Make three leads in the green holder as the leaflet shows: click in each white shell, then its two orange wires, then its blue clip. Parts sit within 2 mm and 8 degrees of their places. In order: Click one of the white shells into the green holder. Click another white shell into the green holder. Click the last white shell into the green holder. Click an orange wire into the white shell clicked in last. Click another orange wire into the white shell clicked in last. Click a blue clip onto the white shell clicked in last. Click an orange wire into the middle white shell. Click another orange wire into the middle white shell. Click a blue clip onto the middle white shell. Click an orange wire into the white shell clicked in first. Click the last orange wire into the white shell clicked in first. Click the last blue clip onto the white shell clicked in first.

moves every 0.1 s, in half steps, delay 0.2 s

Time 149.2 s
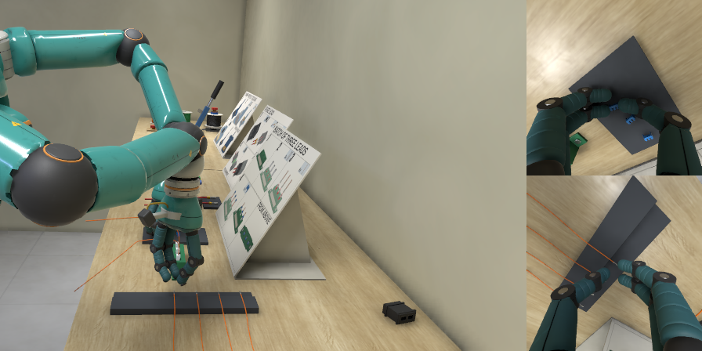C513 R468598466498600499420500560010t500486645i512513646m488513646e443541396 L451607541493600498549505587007t500513629i512489631m488488630e418502586

Lt500499499i500500499m500501499
Lt500497499i500500499m500503499
Lt500495498i500501498m500504499
hold
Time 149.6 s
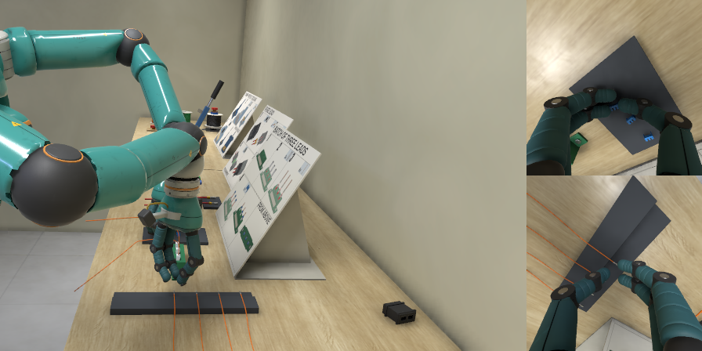C513 R468598466498600499420500560010t500486645i512513646m488513646e443541396 L451607540493600498549505587005t500513628i512494630m488489630e418502586

Lm500505498
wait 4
L500502500
L500496500
L500486500
L500472500e496478499
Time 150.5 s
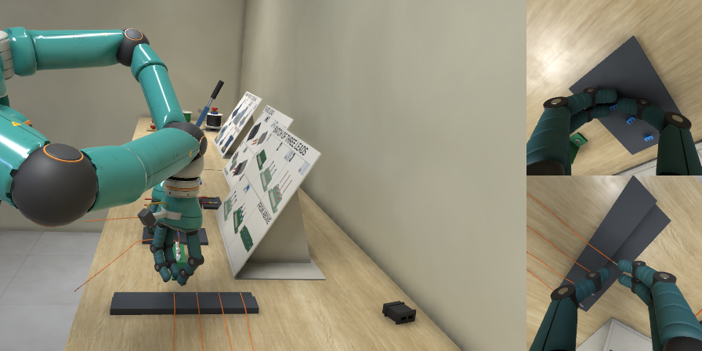C513 R468597466498600499420500560010t500486645i512513646m488513646e443541396 L451607541493600498549505587004t500513629i512495629m488488630e418502586

L500466500
L500478500
hold
hold
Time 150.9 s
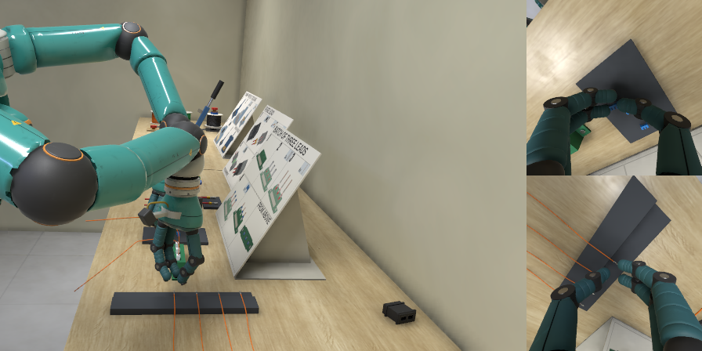C513 R468597466499600499420500560010t500486645i512513646m488513646e443541396 L451601540493600498549505587004t500512629i512495629m488488631e416498586

L500500500
L500500497t500495497i500502499m500507497
L500496487500498500500t500493497i500503499m500508497
L500492472500496500500
L500486446500492500500i500502499m500509496
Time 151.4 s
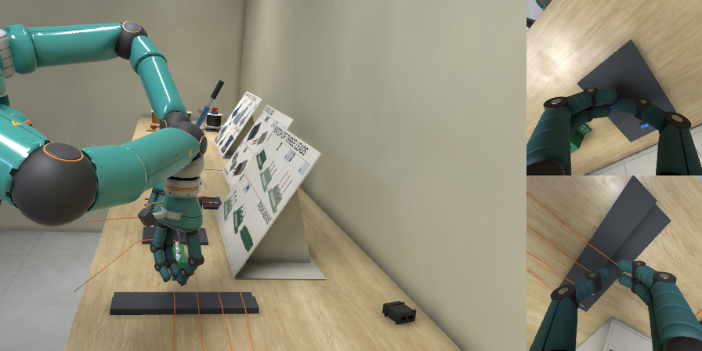C513 R468597466498600499420500560010t500486645i512513646m488513646e443541396 L451601540493600498549505587003t500512629i512496628m488488631e416498587

L500482423500490500500t500493496i500502499m500510495e526488452
L502478412500490500500m500511495e529484439
L502480412500490500500
L501488416498488499500
